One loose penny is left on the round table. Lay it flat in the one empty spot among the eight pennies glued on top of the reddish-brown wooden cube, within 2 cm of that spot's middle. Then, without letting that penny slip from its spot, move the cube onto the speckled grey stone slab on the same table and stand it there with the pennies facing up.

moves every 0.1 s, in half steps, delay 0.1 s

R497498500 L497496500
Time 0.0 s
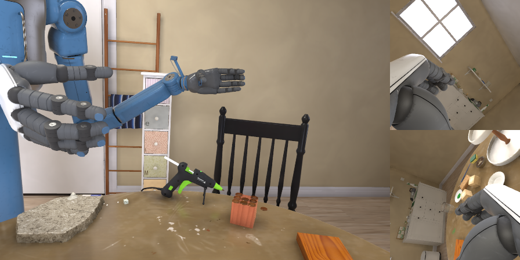C513 R460511363598497521520539410136t521485675i530648677m506649678r482650673l460647646e310559336 L527506510537499407409519464136t521515675i530352677m506351678r482350673l460353646e383569542

Li499500500m500502500
Li497500500m500527498r500515502l500503502
Li494500500m500562479r501559491l502531509
Li493500499m502575446r502583458l509576494
Lm503551441r503566425l510584453
Lm502520461r502527438l506550436
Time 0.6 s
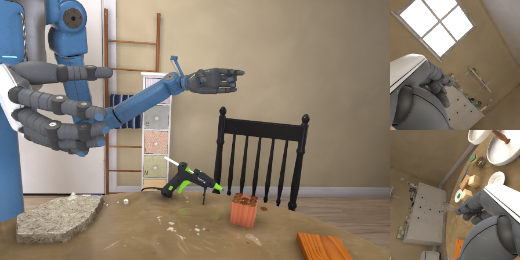C513 R460511363598497521520539410136t521485675i530648677m506649678r482650673l460647646e310559336 L527506510537499407409519464102t521516675i523355677m507429636r484430643l467417648e383568542

Lm501504486r501504470l501511454
Lm501501491r501500493l500498481
Li500499500m500500493r500500497l501498493
L499502492504502498500t500497501i500502500r500500498
L503510479511504499500t500493501i500506500
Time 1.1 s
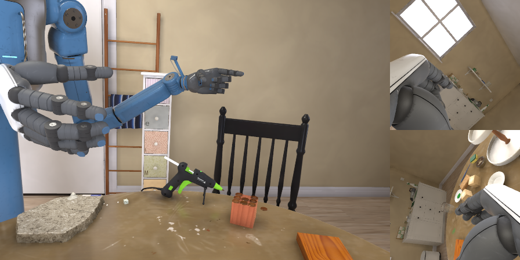C513 R460511363598497521520539410136t521485675i530648677m506649678r482650673l460647646e310559336 L527506510537499407409519464097t521516675i522356678m509438606r486443594l470445586e383568542

L510520461520508498500t500490501i500508500l500500499
L517530446530510499500t500490500i500509500
L520538433534514500500t500490500i500509500
L521540429537514500500t500490500i500510500
L520540427538514498500t500490500i500510500
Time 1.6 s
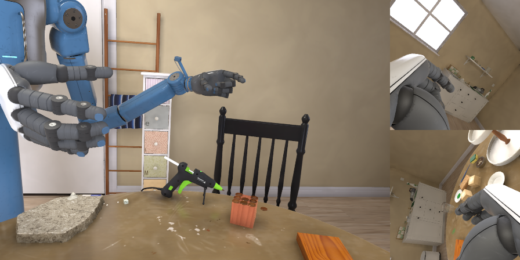C513 R460511363598497521520539410136t521485675i530648677m506649678r482650673l460647646e310559336 L531514498528519406406526477074t522500677i522371678m508438605r486443594l470445585e390565549

L520540427540514500500t500490500i500510500
L521540426540514500500t500490500i500510500
L521540426540512500500t500489500i500510494
L521540426538512498500t500490497i500511487
L521540426539514497500t500490492i501509483
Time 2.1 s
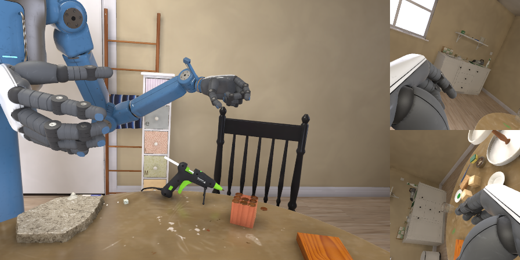C513 R460511363598497521520539410136t521485675i530648677m506649678r482650673l460647646e310559337 L537527480517549414405531498047t522483676i522390674m508438605r486443594l470445585e405559558

L521542423539514497500t500490484i501508486
L521540423538514498500i501508492
L519540422538512498500i501509497e586472495
L521540423538512498500t501496493e588470489
L519542422539514497500t502493495i501505500e591468483
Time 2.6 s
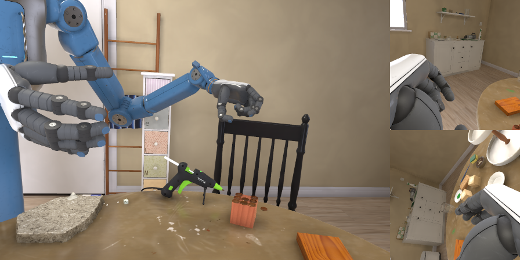C513 R460511363598497521520539410136t521485675i530648677m506649678r482650673l460647646e310560337 L542540462508574433406528520027t522471660i524405657m508438605r486443594l470445585e425551559

L519542422539514497500t502491496
L518546423538512498500t500502501i500501499
L520548425538512498500t500497498i500506498m500500498r500499498l501500498
L518548426537514497500t500499499i500501500m500500501r500499500l501500500
L518550426538514496500t501494499m500500501r500500501
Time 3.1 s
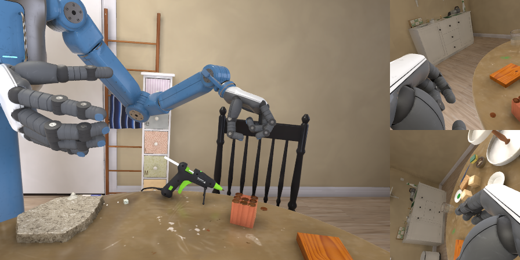C513 R460511363598497521520539410136t521485675i530648677m506649678r482650673l460647646e310560337 L548554444501592461410518540018t523463655i525410656m509439604r486443593l470445584e447543551

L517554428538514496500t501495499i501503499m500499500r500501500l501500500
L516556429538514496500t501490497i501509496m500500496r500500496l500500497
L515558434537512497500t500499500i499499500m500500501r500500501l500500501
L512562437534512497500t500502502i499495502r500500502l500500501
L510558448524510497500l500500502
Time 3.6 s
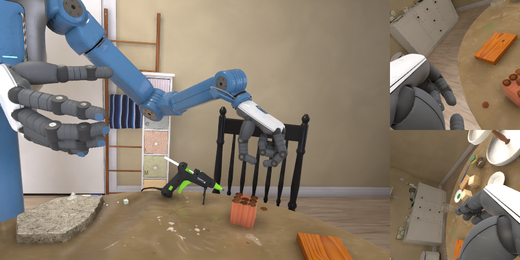C513 R460511363598497521520539410136t521485675i530648677m506649678r482650673l460647646e310560337 L552570429499600493416503555010t524456653i525412655m509439604r486443593l470445584e463539532

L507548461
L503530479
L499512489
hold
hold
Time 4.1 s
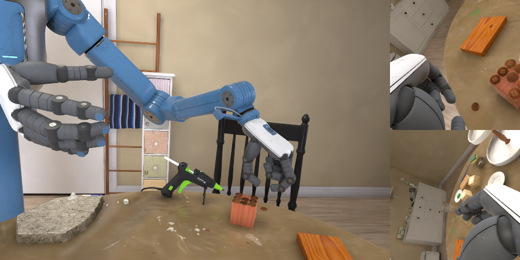C513 R460511363598497521520539410136t521485675i530648677m506649678r482650673l460647646e310560337 L554579422500600500418500558014t524459655i525408657m509439606r486443594l469445585e464541526

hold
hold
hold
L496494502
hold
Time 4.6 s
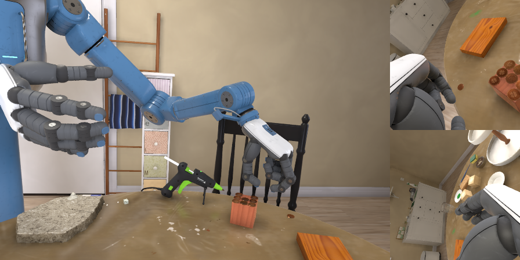C513 R460511363598497521520539410136t521485675i530648677m506649678r482650673l460647646e310559337 L554579422500600500418500558014t524459655i525408657m509439606r486443594l469445585e464541526

hold
L497496500
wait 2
L511500491
L524502481
L540506466
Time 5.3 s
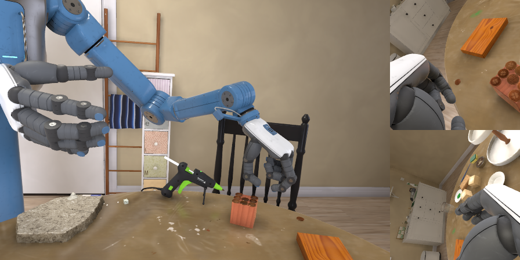C513 R460511363598497521520539410136t521485675i530648677m506649678r482650673l460647646e310560337 L556579421500600500418500558014t524459655i525408657m509439606r486443594l469445585e465541524

L551510459
L556512453
L557512454
L555516455
L549524461
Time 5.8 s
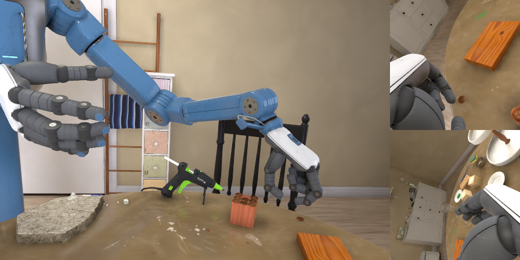C513 R460511363598497521520539410136t521485675i530648677m506649678r482650673l460647646e310560337 L570583410498600500418498558014t524459655i525408657m509439606r486443594l469445585e471537507

L532534472
L515536486
L501532498
L499520502
L496510499
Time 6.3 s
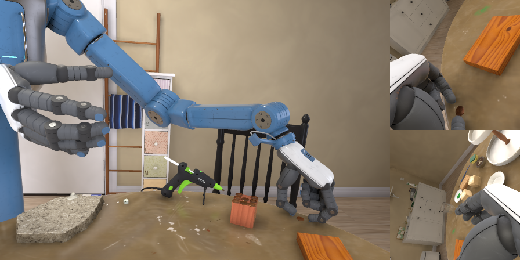C513 R460511363598497521520539410136t521485675i530648677m506649678r482650673l460647646e310560337 L575591406500600500418500558014t524459655i525409656m509439606r486443594l469445585e472537501

L496504499
hold
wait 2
L494500498i499499501
L493496496
hold
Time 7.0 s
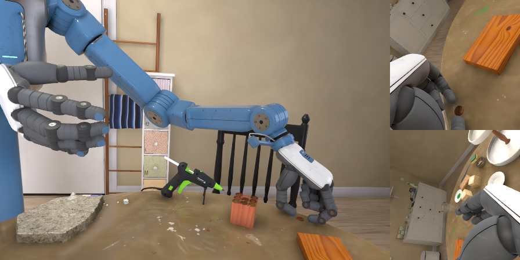C513 R460511363598497521520539410136t521485675i530648677m506649678r482650673l460647646e310560337 L575591406500600500418500557014t524459655i524409656m509439606r486443594l469445585e471538501

L496500499
hold
Lt500496500i500503501
Lt500495500i500505501
Lt500495500i501505500
Li501505500
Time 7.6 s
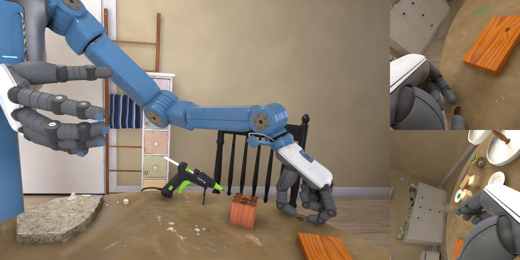C513 R460511363598497521520539410136t521485675i530648677m506649678r482650673l460647646e310560337 L575591406500600500418500558008t524455655i525412657m509439605r486443594l469445585e471538501

Lt500498500i501505500
L496500499t500498499i500505500
Lt500497500i500504501
Lt500497500i500504501
Lt500501500i499500500
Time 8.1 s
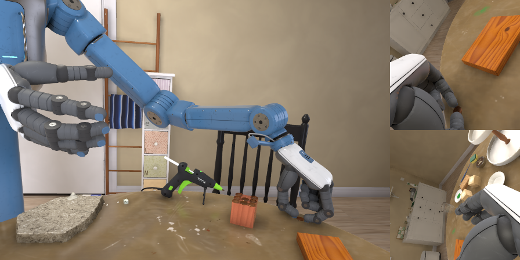C513 R460511363598497521520539410136t521485675i530648677m506649678r482650673l460647646e310560337 L575591406500600500418500558001t524451655i526418657m509439605r486443594l469445585e471538501

Lt500498498i500502498m500499498r500499498l501500498
Li501503498m500501495r500500496l501499496
Lt500496498m500500495r500500496
L497494500m500500495r500500496l501499496
L497488500m500500495r500500496l501499497
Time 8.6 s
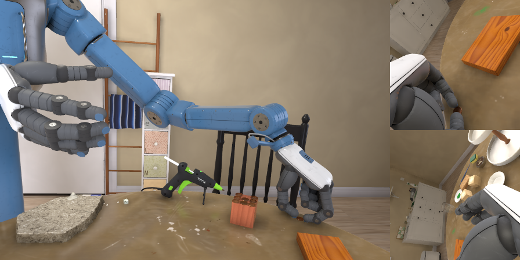C513 R460511363598497521520539410136t521485675i530648677m506649678r482650673l460647646e310560337 L575592406500600500418500558002t524452654i526418656m509439600r486443590l470444581e471538501

L497480500t501496499m500500496r500499496l500499497
L497476500t501497499i500503499m500500496r500499496l500499497
L497468500t501498499i500502499m500499497
L499458502m500499500r499499499
L497438500500506500500l500501501
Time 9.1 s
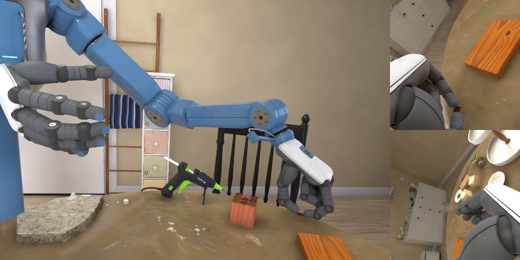C513 R460511363598497521520539410136t521485675i530648677m506649678r482650673l460647646e310560337 L575587406500600500418500558002t525451654i526418656m509438594r486442584l470442576e472536502

L490420499502518501500m500500502r500499501
L471418494502528501500
L444434489500534500500i500503499
L416464484499536502500t500497499
L405488482500538503500i500504498m500500499r499499499l501499499
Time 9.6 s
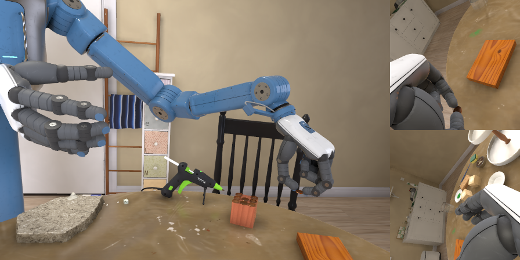C513 R460511363598497521520539410136t521485675i530648677m506649678r482650673l460647646e310560337 L568570404502600500431501572002t525451654i526418656m509438596r486441585l469443577e475533508

L403502481500538503500i501504498m500499498r499499498l501499498
L406506483500536503500m500499497r500499497
L421504485500530503500l500499498
L439502488499522504500t501496499m500500498
L460502492499514504500
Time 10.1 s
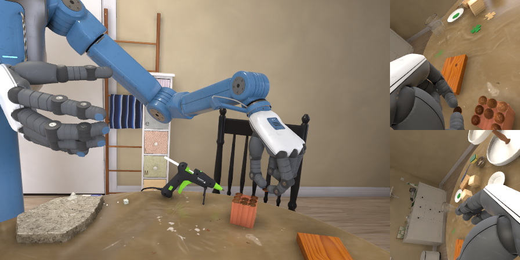C513 R460511363598497521520539410136t521485675i530648677m506649678r482650673l460647646e310560337 L546570400502600500454501589002t524451655i526419656m509437592r486440582l469441575e471536514

hold
L493498499500502503500
hold
hold
hold
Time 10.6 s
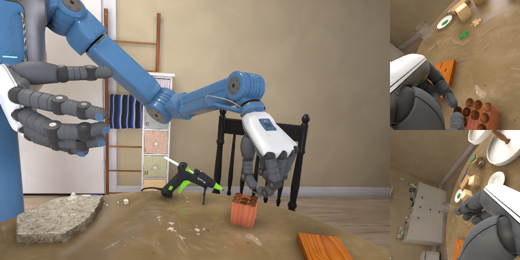C513 R460511363598497521520539410136t521485675i530648677m506649678r482650673l460647646e310560337 L543571400500600500458500591002t525451655i526419656m509437592r486440582l469441574e471537514

hold
L497498497
hold
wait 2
L487502512
L479510524
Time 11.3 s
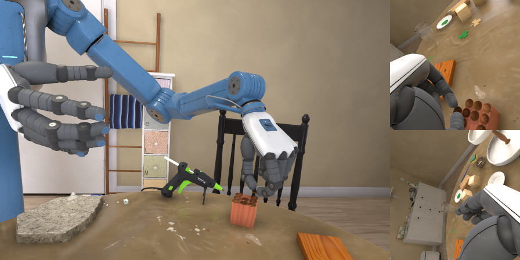C513 R460511363598497521520539410136t521485675i530648677m506649678r482650673l460647646e310560337 L543571399500600500458500591002t525451655i526419656m509437592r486440582l469441574e471537515

L477520530
L482524524
L488520514
L493514505
L497506500
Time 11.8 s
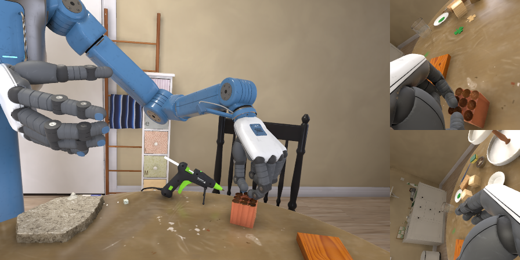C513 R460511363598497521520539410136t521485675i530648677m506649678r482650673l460647646e310560337 L539576405500600500458500591002t525451655i526419656m509437592r486440582l469441574e467539521

hold
hold
L497498500t500497499i500503499
L497496500t500499500i500501500
Lt500501500i500499500
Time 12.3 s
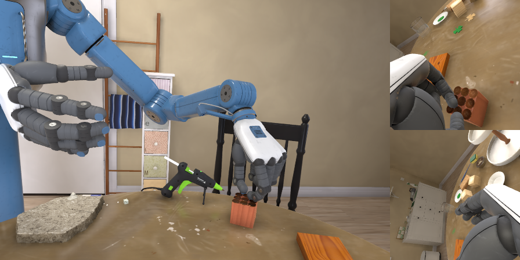C513 R460511363598497521520539410136t521485675i530648677m506649678r482650673l460647646e310560337 L539577405500600500458500591002t525451655i526418657m509437592r486440582l469441574e467539521

hold
Lt500502500
L498494499t500501500i500499500
L498492499
L497488500t500499500i500498500m500501504r500501503l500501502
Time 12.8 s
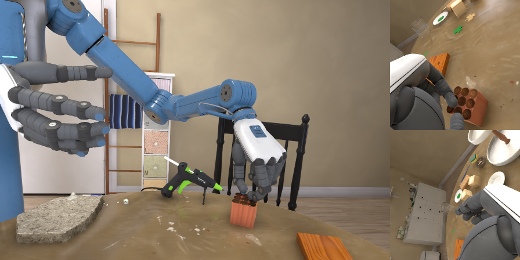C513 R460511363598497521520539410136t521485675i530648677m506649678r482650673l460647646e310560337 L539576405500600500458500591004t525453655i526417656m509437592r486440582l469441574e467539520

L497482500498496499500m500501508r500503505l500500504
L499476502497490500500t500500499i499498500m500500509r500504505l501502507
L499474502493482502500t500503500i499496500m500500503r500503505l500501504
L497472503489476504500t500503500m500500503r500500503l500500502
L496472502486470504500m500500503r500500503l500500502
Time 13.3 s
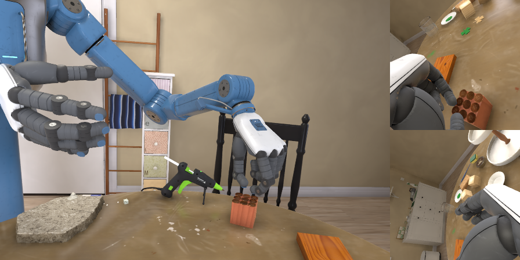C513 R460511363598497521520539410136t521485675i530648677m506649678r482650673l460647646e310560337 L539572405499600495448504585008t525454655i525412656m509438600r486444590l469443581e466540522

L497472500485468503500
L498474499487470502500m500500503r500500502
L500476497490472502500r500499502l501501501
L503480497492478501500m500500502l501501501
L500488497494484500500r500499502l501501501
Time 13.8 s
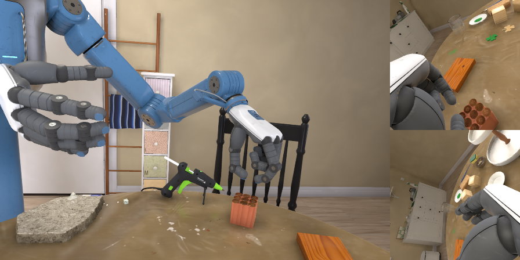C513 R460511363598497521520539410136t521485675i530648677m506649678r482650673l460647646e310560337 L539566404499599484428511569009t525455655i525411657m509438605r486444593l470444583e461545522

L500492497497492500500l500501501
hold
hold
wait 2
L497496500t500501502i500498503m499500502
Lt500509510i498486514m499499516
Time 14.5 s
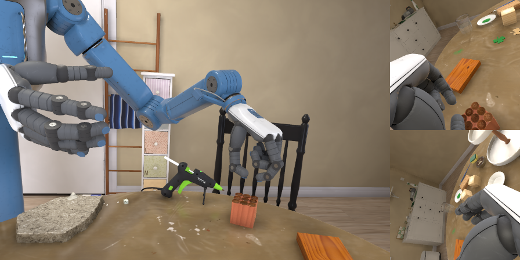C513 R460511363598497521520539410136t521485675i530648677m506649678r482650673l460647646e310560337 L540565404499598482426511566009t525455655i525411657m509438605r486443594l469445584e460545522

Lt499530521i501465521m498487544
Lt499547519i506452515m498446564
Lt500543508i505462504m499419550
Lt498526499i507480498m502433521
Lt498512498i505493499m502467502
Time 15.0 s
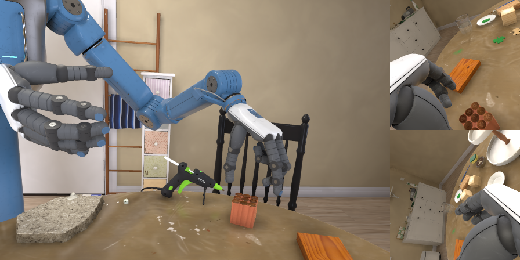C513 R460511363598497521520539410136t521485675i530648677m506649678r482650673l460647646e310560337 L540565404499598483426511566122t524507677i529356678m507370678r486443594l469445584e460545522

Lt498506498m502490499
hold
L497498500500498500500t500495501i500501500m500502500
L494504498496492502500t500491502i500503500m500507500
L491510495492482501500t500489501i500505500m500510500
